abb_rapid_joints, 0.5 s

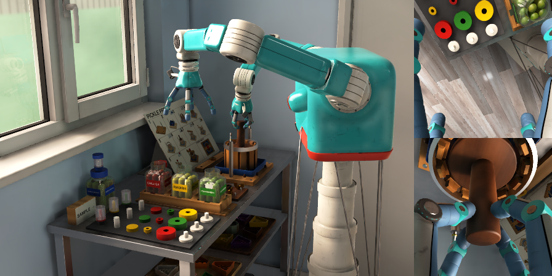R joints 68 83 -79 139 72 -93 112, 315 -378 206, 5 -35 -93, 77 -58 26, 27, tips 0 -19 121, 19 0 121, 0 21 121, -21 0 122. L joints 111 43 -90 86 -65 84 -27, 479 104 369, 0 0 -100, 0 -100 0, 126, tips 0 73 123, 73 0 123, 0 -73 123, -73 0 123. Torso joints 444. Base. Camera 346 1711 732, 5 -96 -27, -100 -5 -1
T_ROB_R: MoveAbsJ [68.5,83.0,-79.4,138.7,72.4,-92.5,111.7], vmax, fine, tool0;
T_ROB_R: g_MoveTo 26.6;
T_ROB_R: Set_thumb [0.0,-19.1,121.1];
T_ROB_R: Set_index [19.1,0.0,121.2];
T_ROB_R: Set_middle [0.0,20.9,121.5];
T_ROB_R: Set_ring [-20.9,0.0,121.5];
T_ROB_L: MoveAbsJ [110.8,42.8,-90.2,86.3,-64.9,83.9,-27.4], vmax, fine, tool0;
T_ROB_L: g_MoveTo 126.1;
T_ROB_L: Set_thumb [0.0,72.7,123.1];
T_ROB_L: Set_index [72.8,0.0,123.1];
T_ROB_L: Set_middle [0.0,-72.8,123.1];
T_ROB_L: Set_ring [-72.8,0.0,123.1];
Set_torso [443.9];
Set_base [0.0,0.0,0.0];

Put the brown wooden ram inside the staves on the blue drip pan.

T_ROB_R: MoveAbsJ [60.2,77.3,-83.8,134.0,60.8,-88.3,114.0], vmax, fine, tool0;
T_ROB_R: g_MoveTo 11.8;
T_ROB_R: Set_thumb [0.0,-3.3,113.1];
T_ROB_R: Set_index [-3.9,2.0,107.2];
T_ROB_R: Set_middle [-3.0,-6.1,104.5];
T_ROB_R: Set_ring [5.9,2.0,105.2];
T_ROB_L: MoveAbsJ [110.8,42.9,-90.2,86.4,-64.9,83.9,-27.3], vmax, fine, tool0;
